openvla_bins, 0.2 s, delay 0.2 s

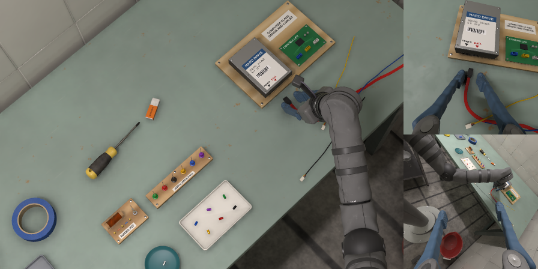R 628 97 1445, -69 12 71, -25 -97 -8, 124. L 249 -87 1829, -33 -9 94, 73 -65 20, 30. Camera 1716, -5 -35 -94

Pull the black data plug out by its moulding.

128 128 128 128 128 128 255 128 127 118 132 124 129 63
